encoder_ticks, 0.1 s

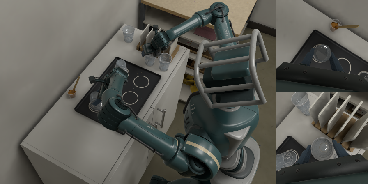R joints 111 57 -111 120 -111 89 103, 468 -300 876, 38 -33 -87, -65 -76 1, 68. L joints 119 10 -126 93 -93 64 102, 552 67 863, 47 17 -86, 35 -94 0, 49. Torso joints 263. Base. Camera 26 707 2002, 27 -54 -80, -88 -48 3
3308,2697,786,3412,781,3056,3219,68,3399,2165,611,3105,985,2772,3206,49,263,0,0,2048

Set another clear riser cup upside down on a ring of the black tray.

3308,2697,786,3412,781,3056,3218,66,3396,2166,610,3104,984,2770,3206,48,263,0,0,2048
